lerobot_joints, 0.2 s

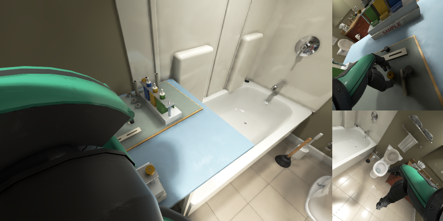R joints 96 73 -43 94 81 -107 16, 423 -420 512, 0 0 -100, 100 0 0, 96, tips 15 -12 123, 21 106 124, 4 106 125, -13 107 122, -28 104 102. L joints 82 123 -121 83 134 -76 -136, 58 583 36, 0 0 -100, -24 97 0, 34, tips 15 -22 124, 24 -71 125, 6 -72 125, -10 -40 66, -21 -39 59. Torso joints 355. Base. Head 50 42. Camera 68 64 558, 46 57 -69, 76 -65 -2
{"right_j1.pos": 96.3, "right_j2.pos": 72.5, "right_j3.pos": -42.5, "right_j4.pos": 93.6, "right_j5.pos": 81.5, "right_j6.pos": -106.7, "right_j7.pos": 15.9, "right_grip.pos": 100, "right_thumb_x.pos": 14.9, "right_thumb_y.pos": -12.0, "right_thumb_z.pos": 123.1, "right_index_x.pos": 21.1, "right_index_y.pos": 105.6, "right_index_z.pos": 124.2, "right_middle_x.pos": 3.9, "right_middle_y.pos": 106.3, "right_middle_z.pos": 125.3, "right_ring_x.pos": -12.6, "right_ring_y.pos": 106.7, "right_ring_z.pos": 121.6, "right_little_x.pos": -28.2, "right_little_y.pos": 104.4, "right_little_z.pos": 102.2, "left_j1.pos": 81.8, "left_j2.pos": 122.6, "left_j3.pos": -120.7, "left_j4.pos": 83.2, "left_j5.pos": 134.2, "left_j6.pos": -75.8, "left_j7.pos": -135.7, "left_grip.pos": 36, "left_thumb_x.pos": 15.5, "left_thumb_y.pos": -22.5, "left_thumb_z.pos": 124.3, "left_index_x.pos": 23.5, "left_index_y.pos": -71.4, "left_index_z.pos": 125.3, "left_middle_x.pos": 6.2, "left_middle_y.pos": -71.9, "left_middle_z.pos": 124.8, "left_ring_x.pos": -9.9, "left_ring_y.pos": -40.0, "left_ring_z.pos": 65.9, "left_little_x.pos": -21.1, "left_little_y.pos": -39.0, "left_little_z.pos": 59.4, "t1.pos": 354.9, "forward.pos": 0.0, "left.pos": 0.0, "turn_left.pos": 0.0, "pan.pos": 49.6, "tilt.pos": 42.1}

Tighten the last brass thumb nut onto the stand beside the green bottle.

{"right_j1.pos": 96.3, "right_j2.pos": 72.6, "right_j3.pos": -42.5, "right_j4.pos": 93.6, "right_j5.pos": 81.5, "right_j6.pos": -106.6, "right_j7.pos": 15.9, "right_grip.pos": 100, "right_thumb_x.pos": 14.9, "right_thumb_y.pos": -12.0, "right_thumb_z.pos": 123.1, "right_index_x.pos": 21.1, "right_index_y.pos": 105.6, "right_index_z.pos": 124.2, "right_middle_x.pos": 3.9, "right_middle_y.pos": 106.3, "right_middle_z.pos": 125.3, "right_ring_x.pos": -12.6, "right_ring_y.pos": 106.7, "right_ring_z.pos": 121.6, "right_little_x.pos": -28.2, "right_little_y.pos": 104.3, "right_little_z.pos": 102.2, "left_j1.pos": 82.6, "left_j2.pos": 121.8, "left_j3.pos": -122.4, "left_j4.pos": 82.5, "left_j5.pos": 134.5, "left_j6.pos": -74.9, "left_j7.pos": -136.3, "left_grip.pos": 36, "left_thumb_x.pos": 15.8, "left_thumb_y.pos": -22.2, "left_thumb_z.pos": 124.3, "left_index_x.pos": 23.7, "left_index_y.pos": -71.6, "left_index_z.pos": 124.9, "left_middle_x.pos": 6.2, "left_middle_y.pos": -71.9, "left_middle_z.pos": 124.8, "left_ring_x.pos": -10.0, "left_ring_y.pos": -40.1, "left_ring_z.pos": 65.4, "left_little_x.pos": -21.6, "left_little_y.pos": -39.1, "left_little_z.pos": 59.6, "t1.pos": 354.9, "forward.pos": 0.0, "left.pos": 0.1, "turn_left.pos": 0.0, "pan.pos": 49.5, "tilt.pos": 42.0}
